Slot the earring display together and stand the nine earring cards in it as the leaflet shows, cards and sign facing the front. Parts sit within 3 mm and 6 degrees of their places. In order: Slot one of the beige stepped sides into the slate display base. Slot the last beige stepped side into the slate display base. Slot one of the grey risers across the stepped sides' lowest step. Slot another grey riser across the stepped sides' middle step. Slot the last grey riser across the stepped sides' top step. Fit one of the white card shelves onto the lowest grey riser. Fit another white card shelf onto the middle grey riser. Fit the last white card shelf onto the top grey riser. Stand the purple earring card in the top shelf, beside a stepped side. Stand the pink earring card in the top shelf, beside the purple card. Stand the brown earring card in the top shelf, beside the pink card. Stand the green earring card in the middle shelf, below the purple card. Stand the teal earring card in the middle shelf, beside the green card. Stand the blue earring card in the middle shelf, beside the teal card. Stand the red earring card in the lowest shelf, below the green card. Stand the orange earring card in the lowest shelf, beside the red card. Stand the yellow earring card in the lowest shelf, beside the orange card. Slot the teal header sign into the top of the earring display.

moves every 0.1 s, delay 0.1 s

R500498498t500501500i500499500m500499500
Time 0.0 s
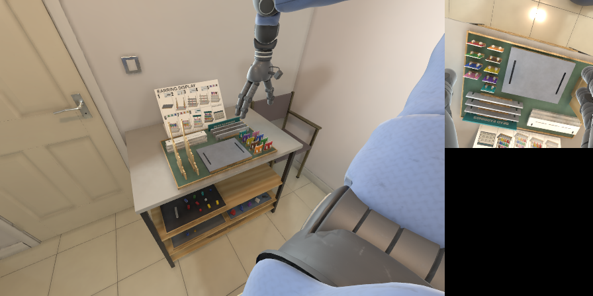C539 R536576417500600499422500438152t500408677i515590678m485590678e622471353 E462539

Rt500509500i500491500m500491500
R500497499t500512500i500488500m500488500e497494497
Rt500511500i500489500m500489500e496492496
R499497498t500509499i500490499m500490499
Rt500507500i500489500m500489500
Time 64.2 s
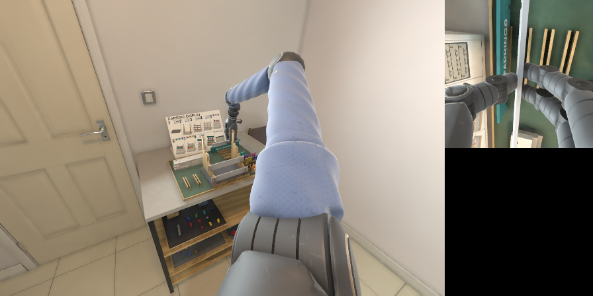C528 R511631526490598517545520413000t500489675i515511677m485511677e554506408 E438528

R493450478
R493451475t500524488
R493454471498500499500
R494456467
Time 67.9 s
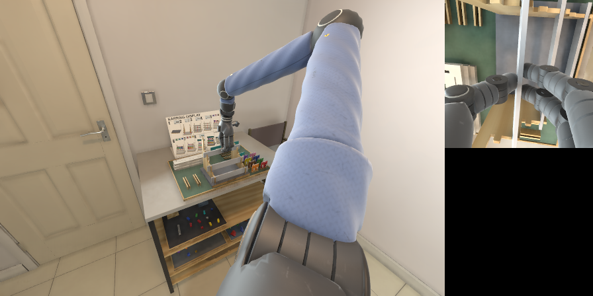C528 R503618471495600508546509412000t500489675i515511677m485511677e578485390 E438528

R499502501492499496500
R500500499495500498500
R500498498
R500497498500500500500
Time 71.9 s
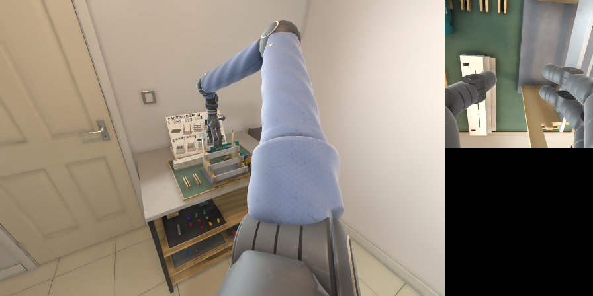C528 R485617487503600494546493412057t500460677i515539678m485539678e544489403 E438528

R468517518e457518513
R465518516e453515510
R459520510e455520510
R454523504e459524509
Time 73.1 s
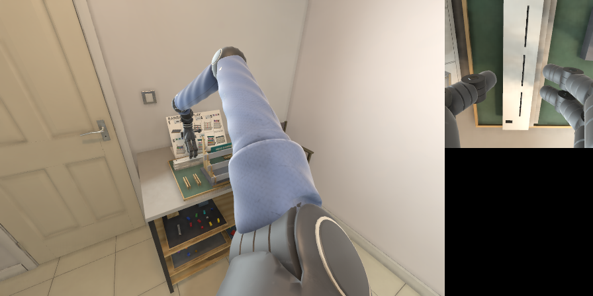C528 R448640494502600495545495411058t500460677i515539678m485540678e507504410 E438528

hold
R502503499
R503508499
R503511499
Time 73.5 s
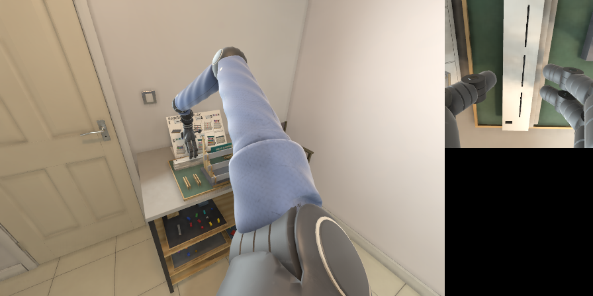C528 R449641494502600496546495411058t500460677i515539678m485540678e507504411 E438528

R501511499
R501510498
R501508498
R501504498
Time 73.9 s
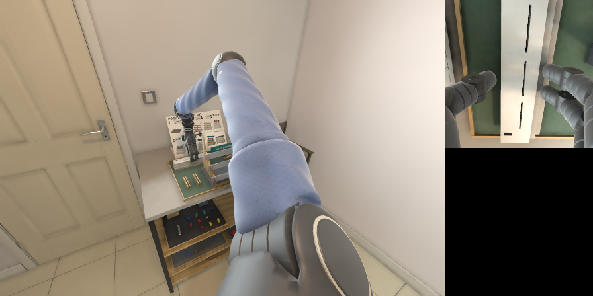C528 R449646494502600496546495411058t500460677i515539678m485540678e507507412 E438528

hold
hold
Rt500504500i500496500m500496500
Rt500505500i500495500m500495500
Rt500505500i500495500m500495500
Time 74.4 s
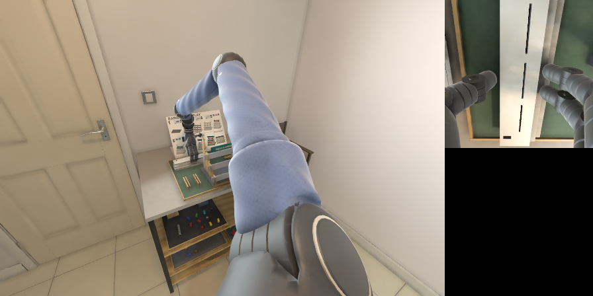C528 R449647494502600496546495411055t500461677i515538678m485538678e507508412 E438528

Rt500505500i500499500m500495500
Rt500501500m500499500
Rt500507498i500495499m500495499
Rt500517495i500486497m500486497
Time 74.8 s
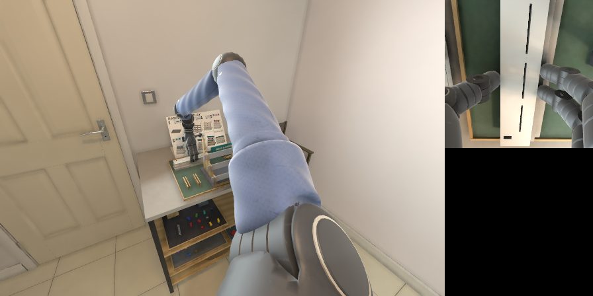C528 R449647494502600496546495411048t500465677i515536678m485535678e507508412 E438528

Rt500527490i500478494m500478494
Rt500527490i500478493m500478493
R500498498t500528490i500476493m500476493
hold
hold
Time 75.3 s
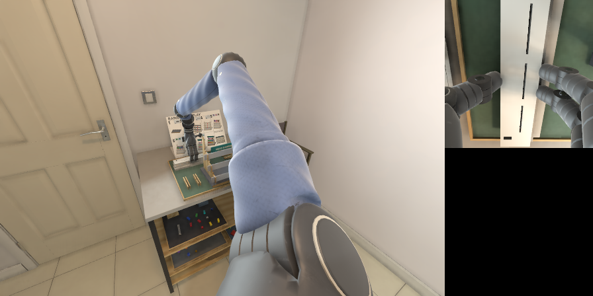C528 R449647494502600496546495411043t500468676i515533678m485533678e507508412 E438528

hold
R501492499
R501485499
R502474498
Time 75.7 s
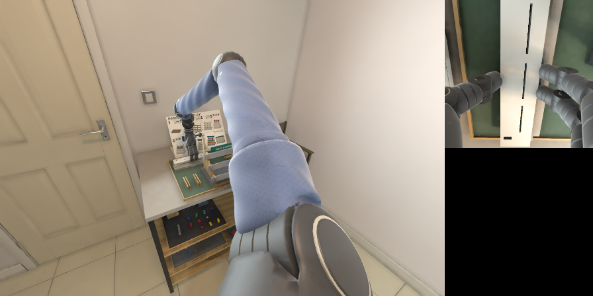C528 R449646494502600496546495411043t500468676i515533678m485533678e507508412 E438528

R504464496501500500500
R508454494502500501500
R512448493503500501500
R515447492503500501500
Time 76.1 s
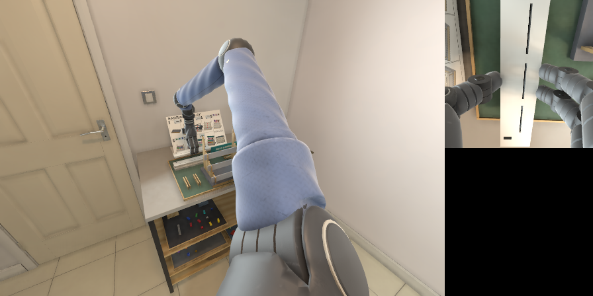C528 R452630492500600498546498411043t500468676i515533678m485533678e513499409 E438528

R517448490503500501500e526477489
R518449489503500501500
R519450488503500501500
R520453486504500501500
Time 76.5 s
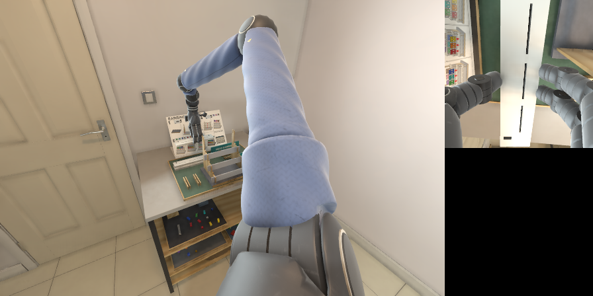C528 R459608489498600504546504411043t500468676i515533678m485533678e527485402 E438528

R521458484504500502500
R524466481503500502500e531481483
R526476478503500501500e525475477
R527482476504500501500e522471473
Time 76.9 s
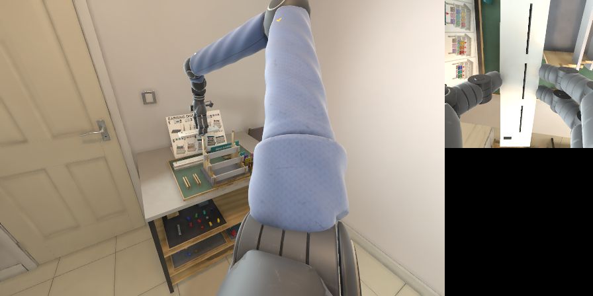C528 R468593482494599510546511412043t500468676i515533678m485533678e544475394 E438528

R529489473504500502500e527476474
R532496471503500502500e536488479
R535506470503500502500e544500484
R536514470504500502500e547507486
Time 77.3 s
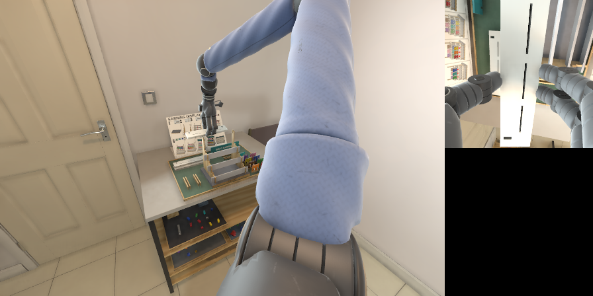C528 R481590471491598516545518413043t500468676i515533678m485533678e559464382 E438528

R535522470504500502500e545510488
R532528472504500502500e540513491
R530534474504500502500e535515494
R527539477504500502500e530517497
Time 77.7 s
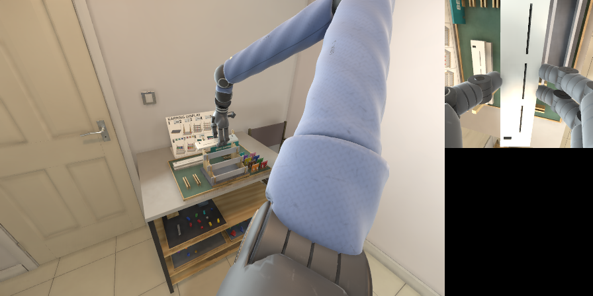C528 R495602459487597523545526414043t500468676i515533678m485533678e579467375 E438528

R526541479504500502500e525518499
R525542479504500502500
R524541480504501502500
R521541483504501502500
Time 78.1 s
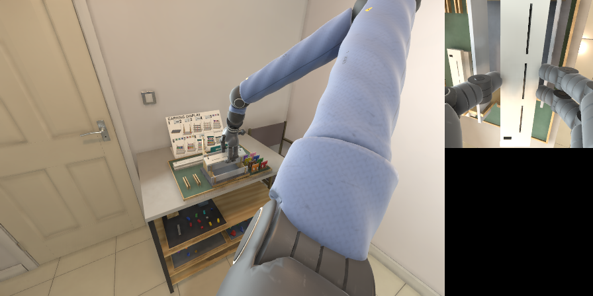C528 R506620451484595528543533416043t500468676i515533678m485533678e591473373 E438528

R516537488503500501500
R509528495
R503517498
R500507499
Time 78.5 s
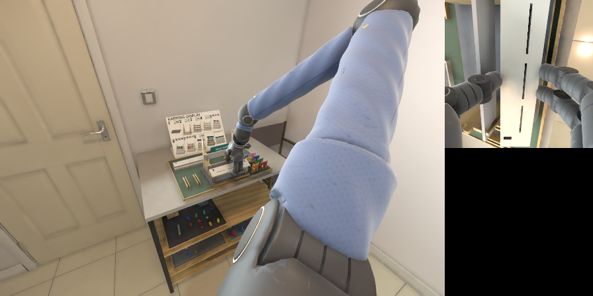C528 R511636447483593532543536417043t500468676i515533678m485533678e596481375 E438528

R500499499
hold
hold
R499501499
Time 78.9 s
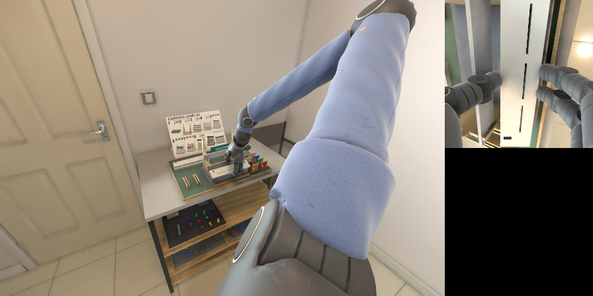C528 R512636447483593532543536417043t500468676i515533678m485533678e596482377 E438528

R498504499t500521493i500482495m500482495
Rt500507498i500494499m500494499
R500499499t500499500i500501500m500501500
Rt500498500i500502500m500502500
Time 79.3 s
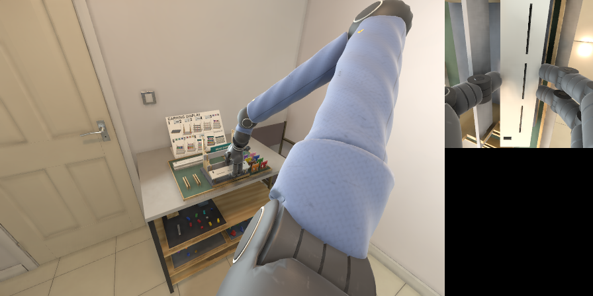C528 R511638447483593531543536417044t500467676i515534678m485534678e595483377 E438528

hold
hold
hold
hold
